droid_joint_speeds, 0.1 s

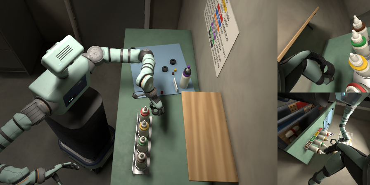R joints -30 78 53 122 146 -59 -94, 406 -377 247, 84 9 -53, -10 99 0, 81, tips 13 -10 103, 18 89 104, 3 90 105. L joints 82 55 -44 106 98 -111 89, 560 138 230, -1 1 -100, -99 15 1, 37, tips 14 -14 104, 20 -63 105, 6 -63 105. Torso joints 203. Base. Camera 791 -420 1306, -29 47 -83, 85 53 0

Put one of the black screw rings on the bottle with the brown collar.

[0.00, 0.00, 0.00, 0.00, 0.00, 0.00, 0.00, 0.00, 0.000, 0.000, 0.000, 0.000, 0.000, 0.000, 0.000, 0.000, 0.000, 0.48, -0.62, -0.22, -0.61, -0.07, -0.05, -0.02, 0.72, 0.000, 0.000, 0.000, 0.000, 0.000, 0.000, 0.000, 0.000, 0.000, 0.000, 0.000, 0.000, 0.00]
